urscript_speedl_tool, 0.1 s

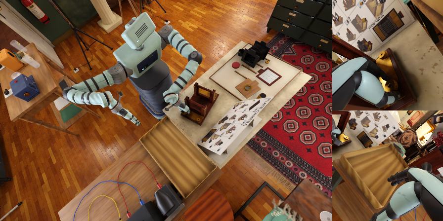R -363 783 319, 0 100 0, 77 0 -64, 81, tips 13 -10 103, 18 89 104, 3 90 105. L -60 997 424, 0 100 0, -91 0 41, 13, tips 13 -22 104, 13 -57 106, 6 -38 58. Base. Camera 1037, -18 89 41, 98 20 0

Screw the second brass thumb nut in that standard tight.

speedl(in_tool([0.000, 0.000, 0.000, 0.00, 0.00, 0.00]), a=5) # right
rq_move(0) # right
set_thumb([0.000, 0.000, 0.000]) # right
set_index([0.000, 0.000, 0.000]) # right
set_middle([0.000, 0.000, 0.000]) # right
speedl(in_tool([0.000, 0.000, 0.000, 0.00, 0.00, 0.00]), a=5) # left
rq_move(255) # left
set_thumb([-0.010, 0.000, 0.000]) # left
set_index([0.002, -0.001, -0.009]) # left
set_middle([0.000, 0.000, 0.000]) # left
set_base([0.000, 0.000, 0.00])
